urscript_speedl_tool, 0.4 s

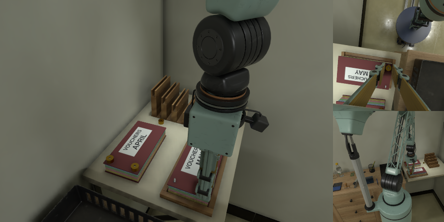R 98 438 328, 0 100 0, -38 0 -93, 28. Camera 510, 0 57 83, 100 -1 0

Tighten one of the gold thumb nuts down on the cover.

speedl(in_tool([0.001, 0.004, 0.000, 0.01, 0.00, -1.56]), a=5)
rq_move(215)
